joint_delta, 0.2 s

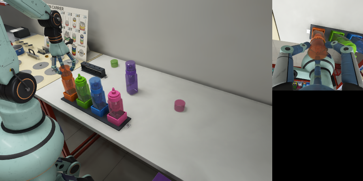R joints -27 -13 139 -4 48 130, 226 117 191, 0 1 -100, -18 -98 0, 48, tips 0 -31 146, 28 16 146, -28 16 146. Torso joints 276. Base. Camera -105 -773 671, 55 59 -59, 71 -70 -5

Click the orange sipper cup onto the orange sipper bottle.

R500500500501499500497t500499500i501500500m499500500
